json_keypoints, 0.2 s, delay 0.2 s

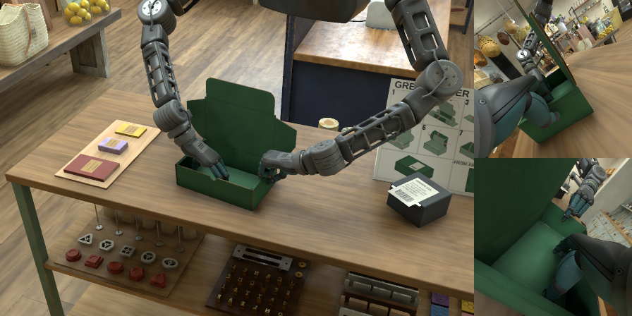R 491 -51 855, -1 3 -100, -7 100 3, 96, tips 13 -10 123, 21 101 125, 4 100 124, -12 102 122. L 449 114 896, 2 -38 -92, -7 92 -39, 0, tips 17 -38 123, 15 -61 125, 7 -45 63, -10 -43 56. Base. Camera 1488 664 1776, -70 -43 -57, -53 85 1
{"right": {"points": [493.0, -54.8, 974.8, 495.4, -109.0, 853.1, 487.3, 6.3, 856.5], "thumb": [12.8, -9.9, 123.5], "index": [21.1, 100.8, 125.2], "middle": [4.4, 100.4, 123.9], "ring": [-12.2, 101.8, 121.9]}, "left": {"points": [446.5, 160.5, 1007.2, 448.8, 123.7, 892.6, 450.1, 105.2, 900.3], "thumb": [16.6, -38.0, 122.6], "index": [15.4, -61.5, 124.6], "middle": [6.6, -44.6, 62.5], "ring": [-10.0, -43.1, 56.0]}, "base": [0.0, 0.0, 0.000]}

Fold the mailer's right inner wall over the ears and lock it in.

{"right": {"points": [489.1, -58.3, 962.9, 490.0, -111.4, 841.5, 482.3, 0.5, 844.4], "thumb": [14.7, -6.4, 124.6], "middle": [4.4, 100.1, 125.1], "ring": [-12.2, 101.9, 121.9]}, "left": {"points": [444.5, 168.4, 1007.4, 447.6, 124.8, 895.1, 448.9, 106.6, 904.1], "thumb": [20.0, -66.8, 106.8], "index": [20.6, -37.7, 113.4], "middle": [6.6, -44.8, 63.3], "ring": [-10.0, -42.6, 56.1]}}
